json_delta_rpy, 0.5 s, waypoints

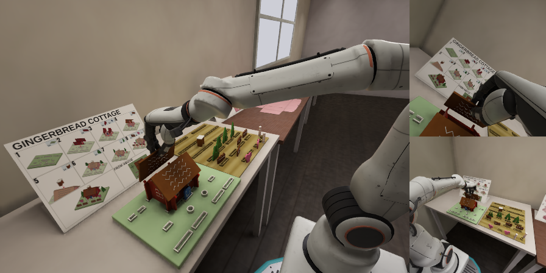R 609 128 171, 35 -1 -94, 94 1 35, 2, tips 21 55 177, 34 77 179, 9 79 178, -15 61 79, -31 60 72. Base. Camera 177 470 482, 51 -73 -46, -83 -56 -5

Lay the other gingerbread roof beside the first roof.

{"arm": {"position": {"x": -0.3, "y": 1.5, "z": -2.7}, "rotation": {"roll": 0.5, "pitch": -0.2, "yaw": 0.1}, "grip": 0.00, "thumb": {"thumb_x": 1.1, "thumb_y": 9.3, "thumb_z": -3.4}, "index": {"index_x": -1.1, "index_y": -5.0, "index_z": -1.7}, "middle": {"middle_x": -0.3, "middle_y": -4.0, "middle_z": -1.7}, "ring": {"ring_x": -0.4, "ring_y": 0.5, "ring_z": -0.3}, "little": {"little_x": 0.7, "little_y": -0.1, "little_z": -0.1}}}
